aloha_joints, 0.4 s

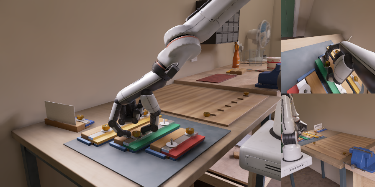R joints -54 1 127 -48 27 52, 416 404 34, 0 -1 -100, 87 50 -1, 8, tips 10 45 155, 39 86 157, 9 63 99, -14 58 88, -31 58 79. Torso joints 435. Camera -38 858 317, 67 -71 -24, -73 -68 -4
[-0.944, 0.018, 2.210, -0.846, 0.464, 0.906, 0.06, 0.010, 0.045, 0.155, 0.039, 0.086, 0.157, 0.009, 0.063, 0.099, -0.014, 0.058, 0.088, -0.031, 0.058, 0.079, 0.435]

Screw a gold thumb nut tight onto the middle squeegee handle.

[-0.945, 0.019, 2.209, -0.847, 0.465, 0.907, 0.00, 0.016, 0.055, 0.153, 0.034, 0.075, 0.154, 0.009, 0.063, 0.099, -0.014, 0.058, 0.087, -0.030, 0.058, 0.080, 0.435]
